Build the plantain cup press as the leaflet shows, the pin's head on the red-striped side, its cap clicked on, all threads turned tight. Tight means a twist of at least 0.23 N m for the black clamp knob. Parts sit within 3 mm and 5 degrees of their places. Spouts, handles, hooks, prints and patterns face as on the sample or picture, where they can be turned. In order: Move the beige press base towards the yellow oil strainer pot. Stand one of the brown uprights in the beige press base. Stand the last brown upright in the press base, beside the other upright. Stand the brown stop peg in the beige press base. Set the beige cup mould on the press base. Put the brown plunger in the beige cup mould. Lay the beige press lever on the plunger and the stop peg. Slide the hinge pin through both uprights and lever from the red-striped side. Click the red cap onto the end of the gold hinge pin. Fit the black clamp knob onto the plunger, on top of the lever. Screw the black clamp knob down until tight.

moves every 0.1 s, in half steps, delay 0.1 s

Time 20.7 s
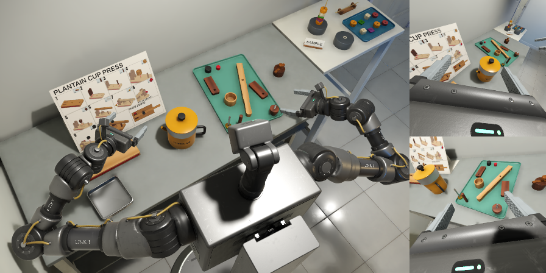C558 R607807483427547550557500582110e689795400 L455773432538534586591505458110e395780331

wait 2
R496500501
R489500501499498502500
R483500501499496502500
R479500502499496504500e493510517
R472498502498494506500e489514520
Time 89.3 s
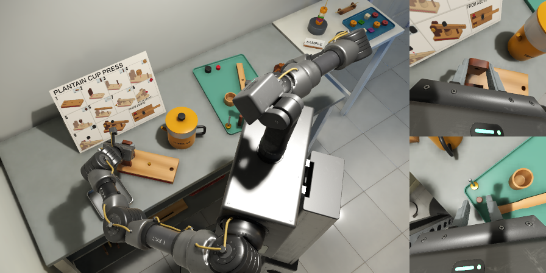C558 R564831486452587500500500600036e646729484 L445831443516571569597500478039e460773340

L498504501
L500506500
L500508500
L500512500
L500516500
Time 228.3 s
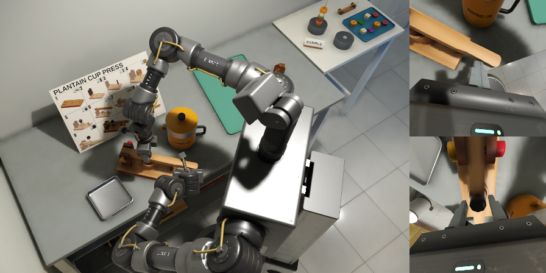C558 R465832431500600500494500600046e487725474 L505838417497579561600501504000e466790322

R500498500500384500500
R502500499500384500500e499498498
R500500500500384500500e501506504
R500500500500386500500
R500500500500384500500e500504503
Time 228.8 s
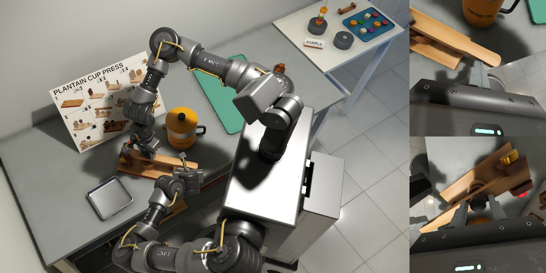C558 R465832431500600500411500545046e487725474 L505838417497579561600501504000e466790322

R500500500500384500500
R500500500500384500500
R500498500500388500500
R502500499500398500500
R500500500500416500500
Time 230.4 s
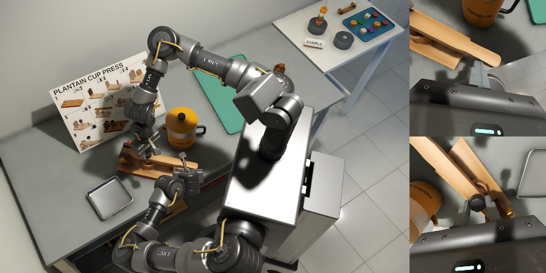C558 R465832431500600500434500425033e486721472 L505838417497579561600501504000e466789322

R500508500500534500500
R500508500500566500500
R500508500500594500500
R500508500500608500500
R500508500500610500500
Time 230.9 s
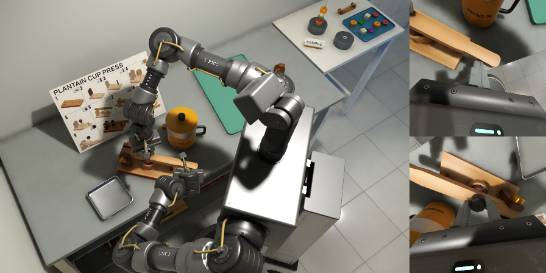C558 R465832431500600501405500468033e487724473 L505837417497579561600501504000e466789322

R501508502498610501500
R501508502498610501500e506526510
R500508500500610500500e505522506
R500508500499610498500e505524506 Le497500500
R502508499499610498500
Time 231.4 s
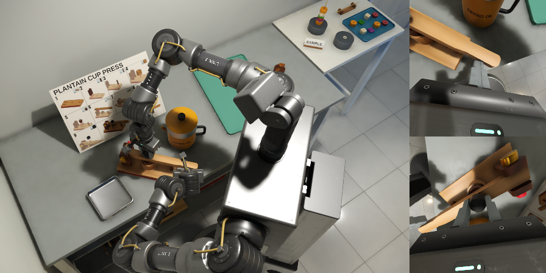C558 R465832431500600500421500561033e488729476 L505837417497579561600501504000e466789322

R502508499500612500500
R502508499500612500500
R502508499497612500500
R502508499497610500500
R502508499500610500500e505522503
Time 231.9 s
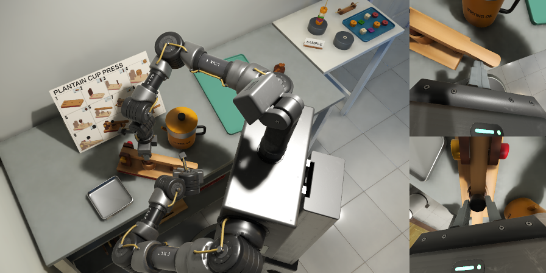C558 R465832432500600500506500600033e490735478 L505837417497579561600501504000e466789322

R502506499500612500500e504520502
R502506499498610501500
R500506500497612500500e501504502
R499506498497612500500
R500506497500610500500e500510497
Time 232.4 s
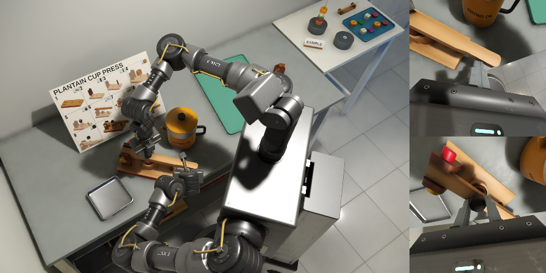C558 R465832432500600500587500550033e492738480 L505837417497579561600501504000e466789322

R500506497500610500500e499500498
R499506498500610500500
R499506498498610501500e503506503
R500506500498612501500e500498500
R500506500498612501500
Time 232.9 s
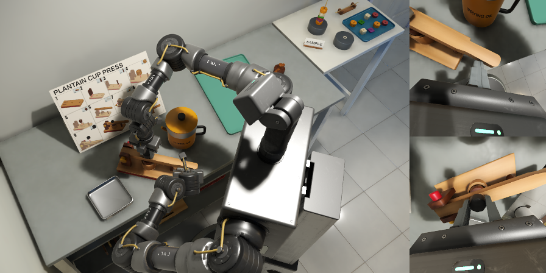C558 R465832431500600500590500457033e491739479 L505837417497579561600501504000e466790323

R499506498500612500500e500512497
R499506498500610500500e497498497
R500506500500612500500
R500506500500608500500e503506503
R500506500500590500500
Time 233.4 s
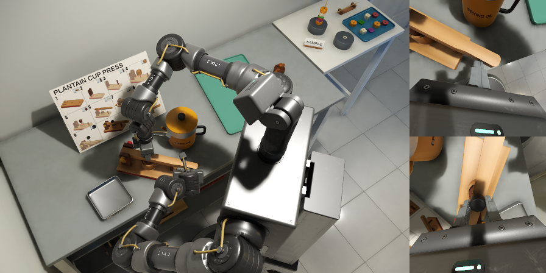C558 R465832431500600500514500401033e491738479 L505838417497579561600501504000e466790323

R500506500500566500513
R500502500500538500500
R500500500
hold
hold
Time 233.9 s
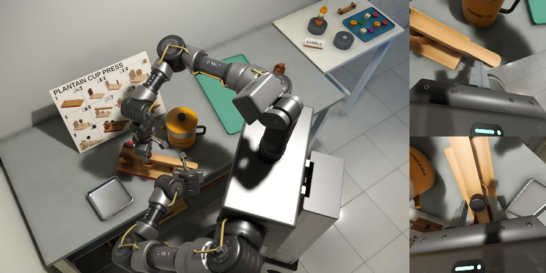C558 R465832432500600500474500403046e492740480 L505838417497579561600501504000e466790323

hold
hold
hold
R500500500500484500500
R500500500500464500500
R502500499500432500500
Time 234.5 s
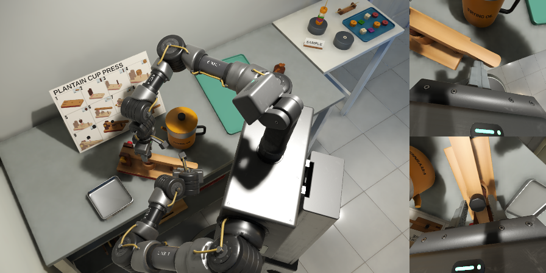C558 R465832431500600500478500402046e492740480 L505837417497579561600501504000e466790323

R502500499500404500500e496478498
R500500500500390500500
R500498500500388500500
R502500499500386500500
R500500500500384500500e492480491
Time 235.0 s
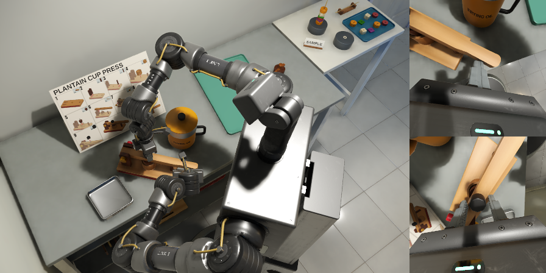C558 R465832431500600500556500417046e491736479 L505837417497579561600501504000e466789322

R498500501500386500500
R500500500500386500500
R502500499500384500500e494476492
R500498500500384500500
R500498500500386500500
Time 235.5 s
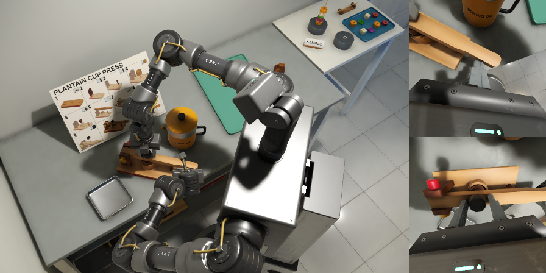C558 R465832431500600500600500505046e489731477 L505838417497579561600501504000e466789322

R500500500500388500500e492478488
R500500500500386500500
R499500498500386500500
R502500499500384500500e497496500
R500500500500386500500
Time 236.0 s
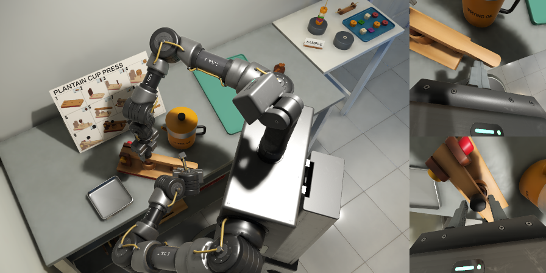C558 R465832431500600500548500588046e487725474 L505838417497579561600501504000e466789323

R500500500500386500500e500504506
R500498500500384500500
R502500499499384498500e499498498
R500500500500386500500e500502503
R500500500500388500500
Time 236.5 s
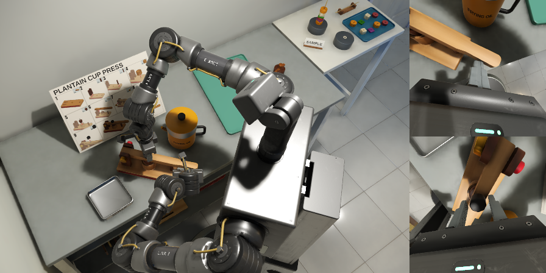C558 R465832431500600500449500586046e487724474 L505837417497579561600501504000e466790323

R501500502500386500500e500502503
R500498500500384500500
R502500499500384500500e501508504
R500500500500384500500
R500502500500388500500
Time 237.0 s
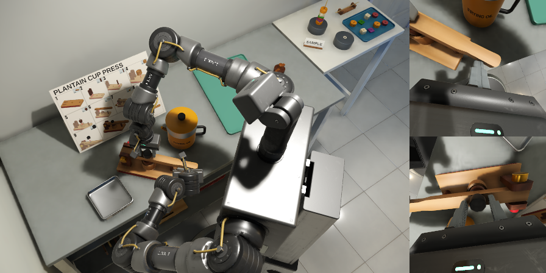C558 R465832431500600500400500502046e487725474 L505838417497579561600501504000e466789322

R498498501500400500500
R502498499500418500500
R502500499500452500500
R500500500500480500500
hold
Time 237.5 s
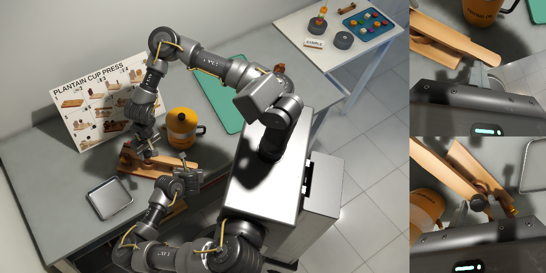C558 R465832431500600500427500431046e486722473 L505837417497579561600501504000e466789322

R500500500500500500460
R500500500500502500460
R500500500500502500460
R500500500500500500490
R500500500500502500490
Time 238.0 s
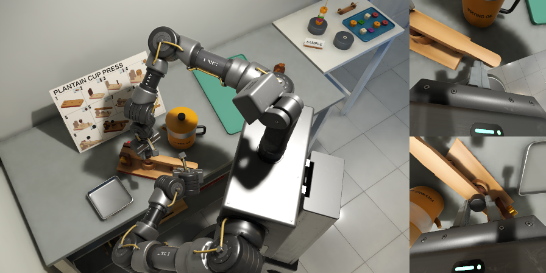C558 R465832431500600500428500430033e486722473 L505838417497579561600501504000e466789322

R500504500500516500490
R500506500500536500500
R500508500500564500500
R500508500500590500500
R500508500500606500500
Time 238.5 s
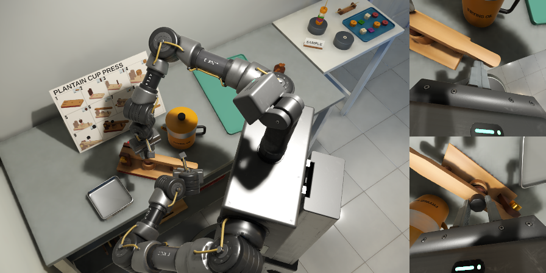C558 R465832431500600500414500450033e487724473 L505837417497579561600501504000e466789322

R500508500500608500500
R500508500498608501500
R500508500498608501500
R500506500500608500500
R500506500500608500500
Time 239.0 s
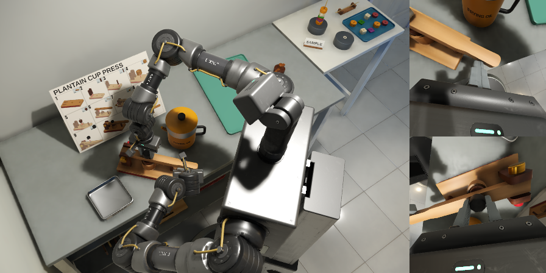C558 R465832431500600500408500540033e489730476 L505837417497579561600501504000e466789322

R500506500500608500500e506520508
R500506500498608501500
R502506499498610501500
R502506499500608500500
R500506500499606498500
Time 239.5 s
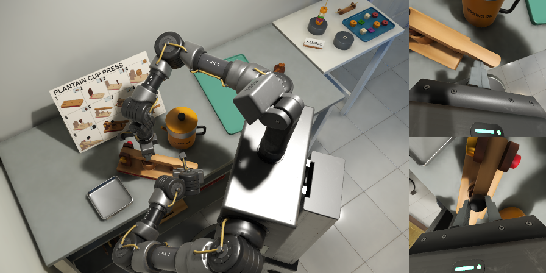C558 R465832431500600500481500598033e490735479 L505837417497579561600501504000e466789322

R500506500499608498500e505522503
R500506500500608500500
R500506500500608500500e500500500
R500506500500608500500
R500506500500608500500e503504503
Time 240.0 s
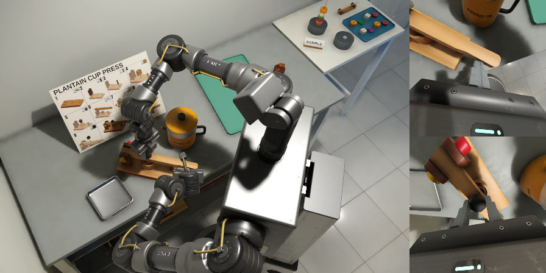C558 R465832431500600500568500573033e491739480 L505837417497579561600501504000e466789322

R500506500500608500500e497498497
R500506500500608500500
R500506500500608500500e502512499
R500506500500606500500e503504503
R500506500500586500500e497494497
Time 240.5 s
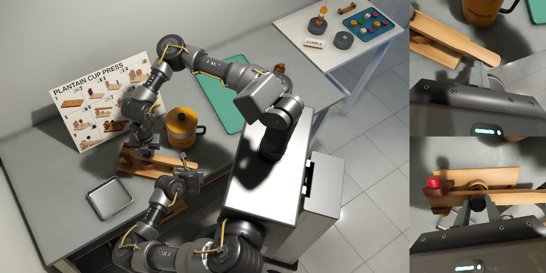C558 R465832431500600500599500487033e492739479 L505837417497579561600501504000e466790322

R500506500500562500500
R500506500500552500500
R500506500500550500500
R500506500500552500500
R500506500498550501500e501506502
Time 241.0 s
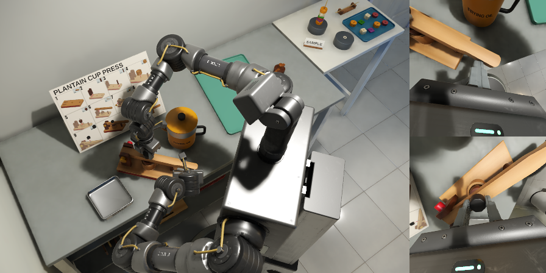C558 R465832431500600501577501436032e492739479 L505837416497579561600501504000e466789322

R499506498497534500500
hold
R499506498
hold
hold
R499506498500512500500
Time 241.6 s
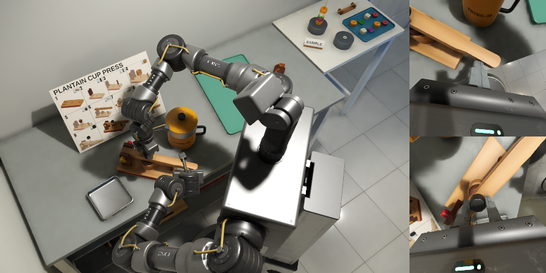C558 R465832432500600500562500422032e492739480 L505837416497579561600501504000e466790322

R499508498500516500500e497496497
R499508498500516500500
hold
hold
hold
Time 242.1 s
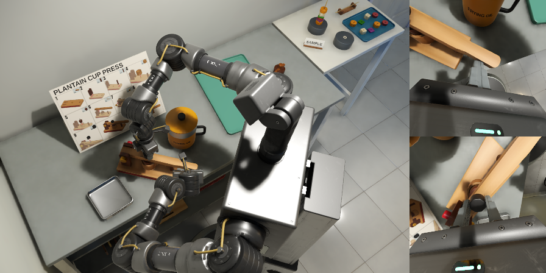C558 R465832431500600501558501419032e491738479 L505838416497579561600501504000e466790322

R500504500497502500500
R502500499497498500516
R502500499
hold
hold
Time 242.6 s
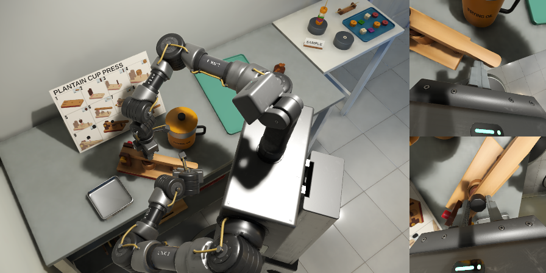C558 R465833432500600500559500420043e492738480 L505838417497579561600501504000e466790323

hold
hold
hold
R500494500 L500496497
R500486500 L501488492
R500474500e495472497 L500476484
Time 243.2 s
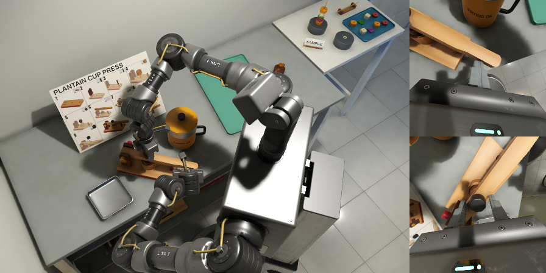C558 R465832431500600499559500419048e492738480 L505837417497579561600501504000e466790323

R501462502e493452498 L502466480
R504450499e496448501 L506450479
R509440498e501448504 L510436478499500498540e467446544
R517430499e504434505 L515422484500500500540e451398578
R530428501500502500522e508428506 L525418489500500500540e446352609
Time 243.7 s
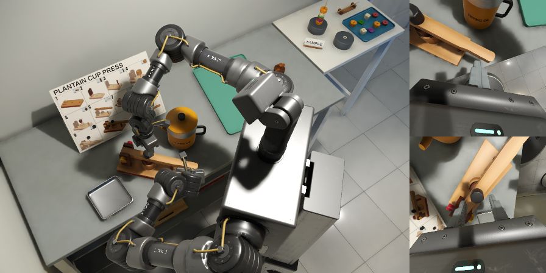C558 R466821431500600500559500419048e491727480 L506827412497579562600500504000e461782326

R544430499e513436512 L532422488500500500540e465330619
R555442500500504500500e516442513 L537436482497500500540e491334616
R558456498e514444507 L536456475497500500528e512358600
R551470496502504499500e511460504 L529474470e524388577
R536484496e507482505 L518488472e521426550
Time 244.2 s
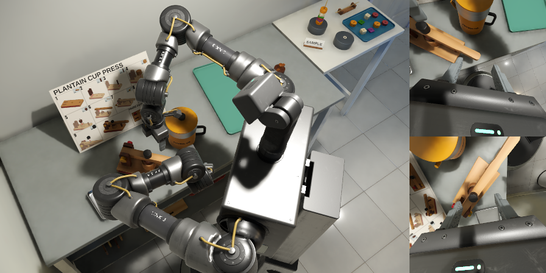C558 R477806431499600500557500418070e494710483 L513809408497578562600500504070e455744353

R519494497e504494505 L507496481e513452528
R507500499e503498503 L502500490e508478512
hold
hold
hold
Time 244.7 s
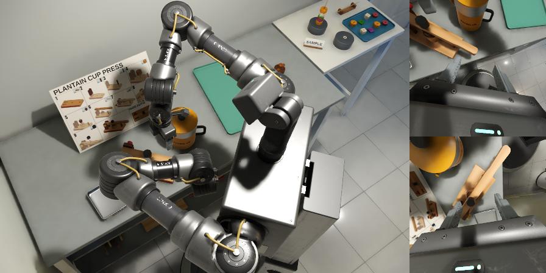C558 R482803431500600500556500417070e495708484 L516808403497579562600500504070e458733360

hold
hold
hold
hold
hold
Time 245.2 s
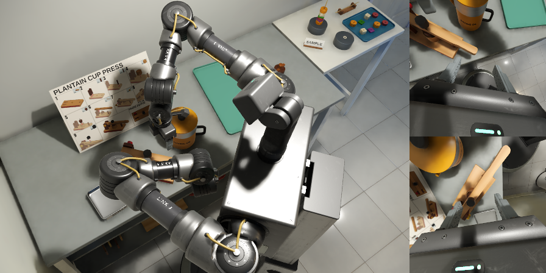C558 R482803431500600500556500417070e495708483 L516808403498579561600500504070e458733360

hold
hold
hold
hold
hold
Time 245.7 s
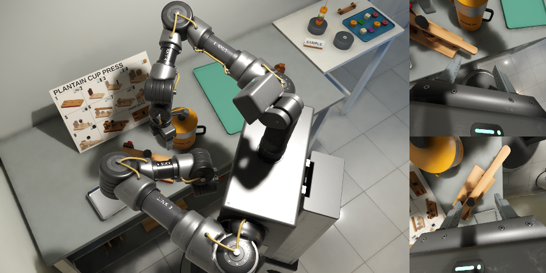C558 R482803431500600500556500417070e495708483 L516808403497579561600500504070e458733360

done
